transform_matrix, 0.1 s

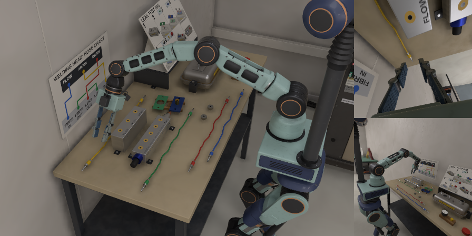R 717 260 127, 13 48 -87, -99 14 -7, 36. Base. Camera -36 1266 1204, 30 -72 -63, -92 -39 0
matrix: -0.089 -0.988 0.128 0.717 -0.868 0.140 0.476 0.260 -0.488 -0.069 -0.870 0.127; gripper: 0.036
base: 0.000 0.000 0.000

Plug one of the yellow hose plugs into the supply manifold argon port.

matrix: -0.254 -0.950 0.184 0.748 -0.792 0.313 0.524 0.274 -0.555 -0.013 -0.832 0.090
